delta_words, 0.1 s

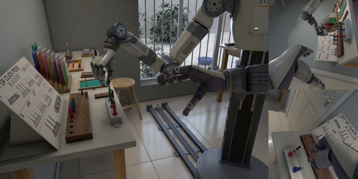R -130 291 767, -2 100 -5, -57 -6 -82, 6, tips 15 32 124, 15 62 125, 6 44 74, -10 41 66, -21 39 59. L 105 245 519, -83 52 -19, 47 49 -74, 96, tips 15 12 123, 21 -106 124, 4 -106 125, -13 -107 122, -28 -104 102. Base. Camera 453, -1 39 92, 100 4 0

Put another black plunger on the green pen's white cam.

R left 34 down 14 away 40 tipaway 1 cw 3 close 1t500500500i500500500m500500500r500500500l500500500 L right 0 B500500500
